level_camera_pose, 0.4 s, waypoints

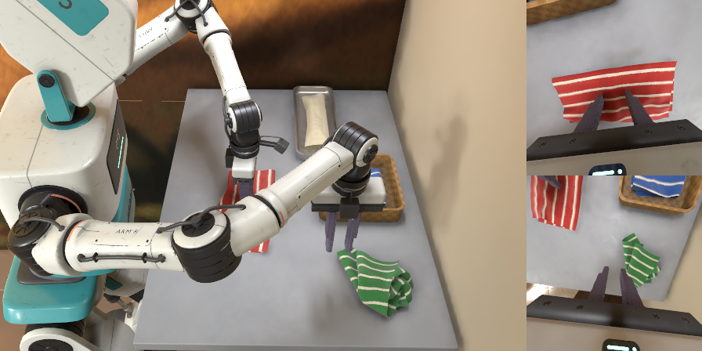R 152 806 656, 0 100 -1, 100 0 0, 27. L -40 917 883, 0 100 0, -7 0 -100, 52. Base. Camera 938, 0 68 73, 100 0 0
R538701414500600499600500500027 L490729471500600500493500400052 B500500500

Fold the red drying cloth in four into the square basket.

L490731470500600500493500400052
